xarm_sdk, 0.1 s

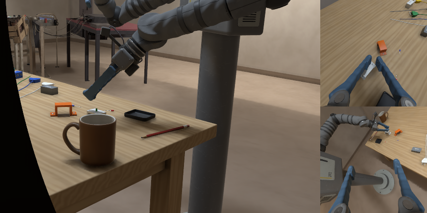R 398 -223 1139, 1 80 -61, 84 -33 -43, 124. L 632 187 879, 59 -33 -74, -60 -79 -13, 14. Camera 1085 1230 1169, -53 -80 -27, -84 54 5
right.set_servo_cartesian([398.2, -222.8, 1139.1, -144.9, -42.3, 43.2])
right.set_gripper_position(850)
left.set_servo_cartesian([632.2, 187.4, 878.7, -170.3, -41.4, -43.9])
left.set_gripper_position(96)

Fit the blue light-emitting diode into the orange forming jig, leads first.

right.set_servo_cartesian([398.3, -223.0, 1139.1, -144.8, -42.4, 43.1])
left.set_servo_cartesian([630.0, 124.6, 880.9, -174.9, -22.6, -41.9])
